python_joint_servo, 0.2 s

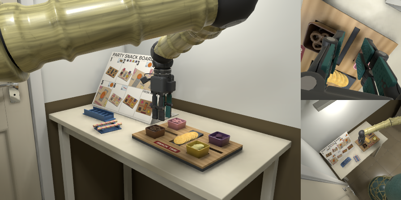R joints 107 39 62 101 -79 -71 -37, 759 -162 83, 0 1 -100, 100 7 0, 33. Torso joints 658. Base. Camera -22 -773 417, 73 63 -27, 65 -76 0
arm.servo_j([1.872, 0.684, 1.078, 1.765, -1.386, -1.235, -0.648])
arm.gripper.move(0.033)
torso.move(0.658)
base.move(0.000, 0.000, 0.000)

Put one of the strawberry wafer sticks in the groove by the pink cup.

arm.servo_j([1.862, 0.631, 1.121, 1.779, -1.383, -1.255, -0.880])
arm.gripper.move(0.038)
torso.move(0.656)
